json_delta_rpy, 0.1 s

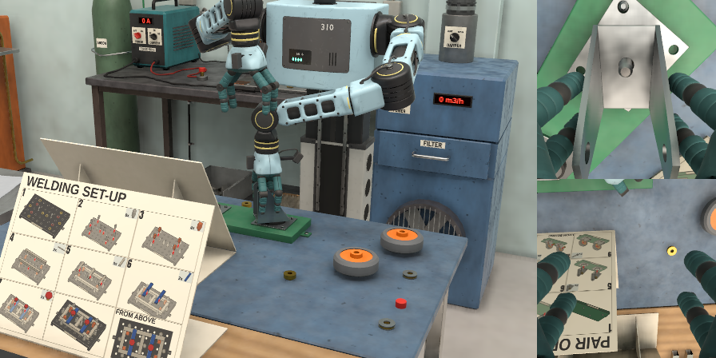R 555 9 1147, -3 5 -100, 3 100 5, 84, tips 19 -49 131, 19 51 131, -19 51 131, -19 -51 131. L 435 -1 875, 0 0 -100, 80 59 0, 59, tips 19 38 131, 19 -38 131, -19 -37 131, -19 38 131. Base. Camera 1912 661 1495, -86 -38 -33, -41 91 1

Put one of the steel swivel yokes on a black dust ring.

{"right": {"position": {"x": -4.0, "y": -22.7, "z": -15.6}, "rotation": {"roll": 0.6, "pitch": 0.6, "yaw": -0.7}, "grip": 0.64, "thumb": {"thumb_x": 0.0, "thumb_y": -2.1, "thumb_z": -1.2}, "index": {"index_x": 0.0, "index_y": 7.6, "index_z": -1.2}, "middle": {"middle_x": 0.0, "middle_y": 7.6, "middle_z": -1.2}, "ring": {"ring_x": 0.0, "ring_y": -7.6, "ring_z": -1.2}}, "left": {"position": {"x": 0.0, "y": -0.4, "z": 0.0}, "grip": 0.67, "thumb": {"thumb_x": 0.0, "thumb_y": -1.7, "thumb_z": 0.0}, "index": {"index_x": 0.0, "index_y": 1.1, "index_z": 0.0}, "middle": {"middle_x": 0.0, "middle_y": 1.1, "middle_z": 0.0}, "ring": {"ring_x": 0.0, "ring_y": -1.2, "ring_z": 0.0}}}
